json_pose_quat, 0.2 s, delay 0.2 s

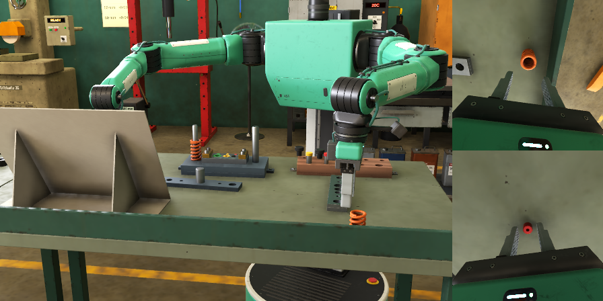R 710 -381 23, 0 1 -100, 92 39 1, 34. L 792 394 99, 0 0 -100, 97 26 0, 55. Base. Camera 1749 728 474, -80 -53 -27, -55 84 -2
{"right": {"position": [0.710, -0.381, 0.023], "rotation": [0.001, -0.551, -0.835, -0.004], "gripper": 0.034}, "left": {"position": [0.792, 0.394, 0.099], "rotation": [0.002, 0.608, 0.794, 0.000], "gripper": 0.055}, "base": [0.000, 0.000, 0.000]}

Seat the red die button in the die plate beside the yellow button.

{"right": {"position": [0.710, -0.381, 0.017]}, "left": {"position": [0.792, 0.394, 0.100], "rotation": [0.003, 0.608, 0.794, 0.000]}}
